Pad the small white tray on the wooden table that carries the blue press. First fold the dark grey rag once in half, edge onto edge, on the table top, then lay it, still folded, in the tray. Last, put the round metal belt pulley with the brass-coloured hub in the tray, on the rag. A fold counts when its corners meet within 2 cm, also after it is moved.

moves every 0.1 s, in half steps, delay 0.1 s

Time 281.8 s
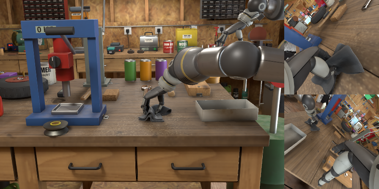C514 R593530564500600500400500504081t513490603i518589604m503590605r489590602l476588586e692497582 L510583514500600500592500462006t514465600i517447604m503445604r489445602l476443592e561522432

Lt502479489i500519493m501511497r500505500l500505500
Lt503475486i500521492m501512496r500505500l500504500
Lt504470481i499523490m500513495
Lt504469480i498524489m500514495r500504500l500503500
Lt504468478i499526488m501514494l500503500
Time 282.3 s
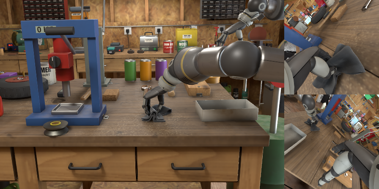C514 R593530564500600500400500504081t513490603i518589604m503590605r489590602l476588586e692496582 L510582514500600500592500462005t514466601i517448605m503449605r489452603l477451592e561522432

Lt504468478m501514494r500503499
Lt504467477i498527487m501515493r500504499l500502500
Lt504466477l500502500
Li498527487
Lm502515493r501503500l500502500
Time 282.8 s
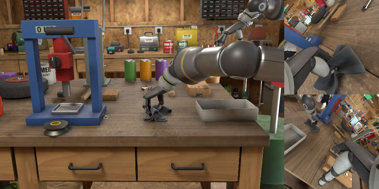C514 R593530564500600500400500504081t513490603i518589604m503590605r489590602l476588586e692496582 L510582514500600500592500462004t515466602i518449606m502451605r489455603l476455592e561522432

Lt504465476i498528486
hold
Li498529486m504514494r500502499l501501500
L502502499t505464476r500502499
L502488499t505463475i498529485r500503499l500501500
L500468500t505462474i498530485m504514493l500502500
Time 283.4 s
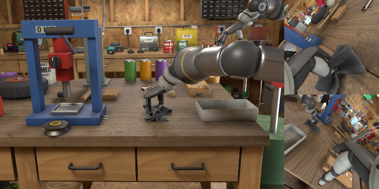C514 R593530564500600500400500504081t513490603i518589604m503590605r489590602l476588586e692496582 L510582514500600500592500462003t515466602i518450606m500453605r489458603l477457592e561522432

L500440500500498500500m504515493r500503500
L502422499500500500500e510456497
L516420500500506500500t504462473i497531484m501516492l500501500
L532432500500514500500l500501500
L551458501500526500500t504461472m500516491r500502499
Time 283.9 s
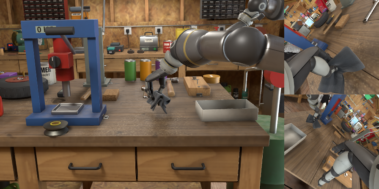C514 R593530564500600500400500504081t513490603i518589604m503590605r489590602l476588586e692496582 L514563514500600500591500458002t516467603i518450607m503453606r489460603l477459592e563512429

L562482499499534498500m502516491
L569496499499536498500e504490463
L572500500500538500500
L574502501500538500500i497531483
L574504501500538500500t503461472
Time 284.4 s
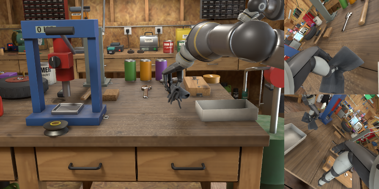C514 R593530564500600500400500504081t513490603i518589604m503590605r489590602l476588586e692496582 L530561514499600500574500433002t518466603i518450607m502454606r489462602l477460592e564510421

L573504502499538498500e502502476
L573502502499538498500i497532483e501500478
L574500501502536499500e502502480
L573502499502538499500m502515492e502506483
L573502499499538498500
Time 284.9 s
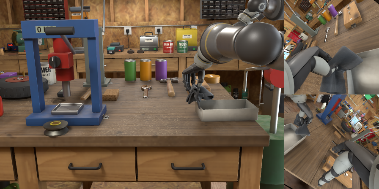C514 R593530564500600500400500504081t513490603i518589604m503590605r489590602l476588586e692497582 L550562514500600500547500412001t519466603i518450607m502455606r489462602l477460592e564511415

L574502501499538498500
L573502502500538500500t501461472
L572502500500536500500
L567502500499534498500m501514492e498504501
L558502501499530498500i497533483e499502505
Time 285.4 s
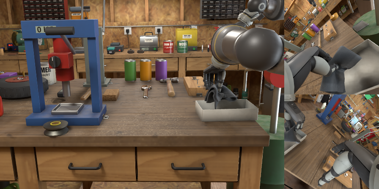C514 R593530564500600500400500504081t513490603i518589604m503590605r489590602l476588586e692496582 L569562514500600500514500401000t520465603i518449607m503456606r489462602l477460592e564513413

L535500501500518500500m501514492
L513500499
hold
Lm501514492
L498500501t500461472
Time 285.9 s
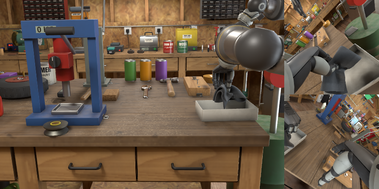C514 R593530564500600500400500504081t513490603i518589604m503590605r489590602l476588586e692496582 L576562514500600500503500400000t521465603i518449607m503457605r489462602l477460592e563514413

hold
Li497534483
hold
L500502500500504500500
L499502498500516500500t500460471i497534482
L498502497500528500500
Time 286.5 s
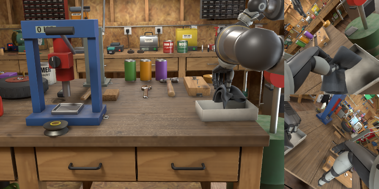C514 R593530564500600500400500504081t513490603i518589604m503590605r489590602l476588586e692496582 L575562514500600500501500400000t521465603i518450608m503457606r489462602l477460592e563515413

L498502497500532500500m501514492
L500502496500534500500
L500502496500534500500
L500504496500534500500
L498516497500524500500e496524505
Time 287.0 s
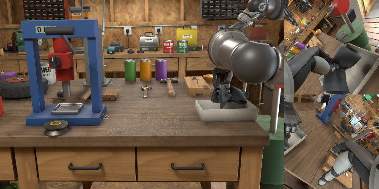C514 R593530564500600500400500504081t513490603i518589604m503590605r489590602l476588586e692496582 L575563513500600500474500403000t522465603i518450608m504458605r489462602l477460592e562522414

L499532498500514500500e497520502
L499546498i497535482e496524500
L499554498500502500500e497528499
L500550500e497526499
L502542499e500522500
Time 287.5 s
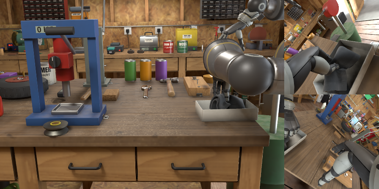C514 R593530564500600500400500504081t513490603i518589604m503590605r489590602l476588586e692497582 L575572512500600500462500408000t522464603i518450608m504459605r489462602l477460592e561529414

L500540500e500520500
L500536500t498461472i497534482
L500522500t496469482i498527488m500507495r500497501l500498500
Lt492489495i499512495m500498498r500492500l499494500
Lt490505501i500499499m500491500r500490500l500490500
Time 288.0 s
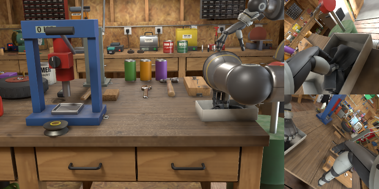C514 R593530564500600500400500504081t513490603i518589604m503590605r489590602l476588586e692496582 L575581513500600500462500408000t522464603i518450608m503459605r489462602l477459592e560533414

Lt490508501i500499498m501490500
Lt488509501i501501497m501492501r500493500
Lt489506500i500502497m501494501l500496500
Lt492504500i500503498
Lt494505500i500499499m501494501r500496500l500495500
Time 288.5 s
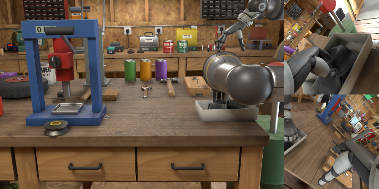C514 R593530564500600500400500504081t513490603i518589604m503590605r489590602l476588586e692496582 L575581512500600500462500408013t511474604i518448604m504449605r489449602l477448592e560533414

L498502501500494500500t497506500i500496500m501492501r500495500l500495500
L498502501500486500500r500496500
L499502498500478500500t500507500i500492501m500491501r500495500l500494500
L500502500500474500500t502506500l500496500
L500502500500472500500t503508499i500491500m499491500r500495500l500494500
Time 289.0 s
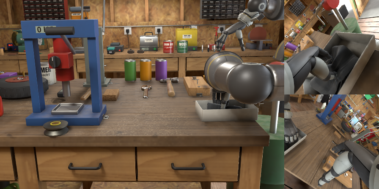C514 R593530564500600500400500504081t513490603i518589604m503590605r489590602l476588586e692496582 L575581513500600500470500405024t508480604i518445604m505441605r489444602l476442592e561532413

L500502500500472500500t503505500i500493500l501497500e501476497
L499502498500472500500t503507499i500491500m499492499r500495500l501495500
L500502500499474498500t503507500i500491501m499493500r500495500l500495500
L500502500499478498500t503509500i500489500m499490500r500493500l500493500
L500500500500482500500t502508500i500491500r500494500l500494499
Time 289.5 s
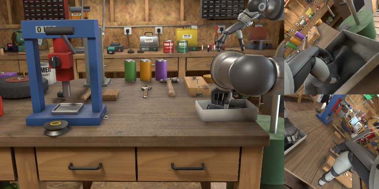C514 R593530564500600500400500504081t513490603i518589604m503590605r489590602l476588586e692497582 L575581513500600501494501400045t512489603i518433605m503431604r489436602l477435592e561528412

Lt501509499i500490499m500491499r500493500l500493499
L500502500498496501500t501511499i500489499m500490499r500492500l500493499
Lt501512499i500487499m500488499r501490500l500492499
Lt500510500i500490499m500490500
Lr500496500l500496499
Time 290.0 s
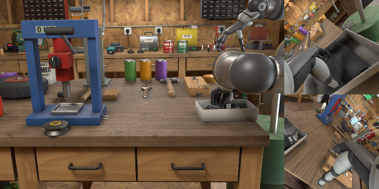C514 R593530564500600500400500504081t513490603i518589604m503590605r489590602l476588586e692497582 L575581513500600500503500400074t514504603i518418604m503417604r489424602l477423591e561527413

Lt499504500i500498500m500497501
Lt499493501i500506502m500502501r500502500l500501500
Lt500479501i500514503m500507501r500503500
Lt501465498i500521502m500512501
Lt502459492i500524500m500513500
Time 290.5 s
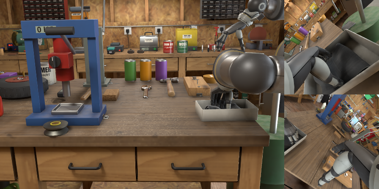C514 R593530564500600500400500504081t513490603i518589604m503590605r489590602l476588586e692497582 L575581513500600500503500400069t513498605i517418605m503416605r489422602l477422590e561527413

Lt502472492i500520498m500513499r500504500l500502501
Lt501486494i500517496m500516498r500507500l500506501
Lt499502501i500510498r500510500l500509501
Lt498506503i500506499m500507500r500511500l500510500
Lt498507503i500503499r500511500l500510500
